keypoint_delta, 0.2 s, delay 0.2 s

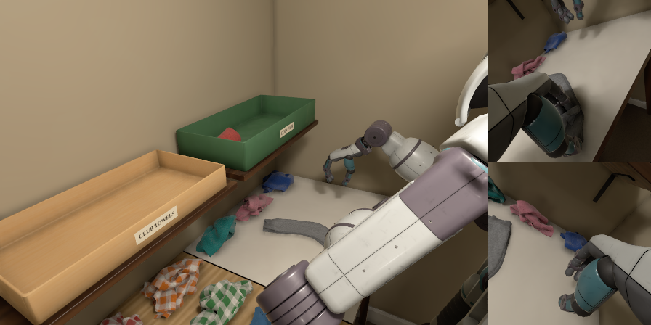R 354 611 1143, -5 100 3, -79 -5 61, 40, tips 21 28 153, 30 88 155, 6 88 155. L 334 716 832, -2 100 3, 45 4 -89, 57, tips 21 -19 153, 30 -97 154, 6 -97 154. Base. Camera 1518, -2 41 91, 100 5 0

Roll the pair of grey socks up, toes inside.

R500500500503500497496500503t500500500i500500500 L498501503497500506503501495t501494500i500503500m500502500
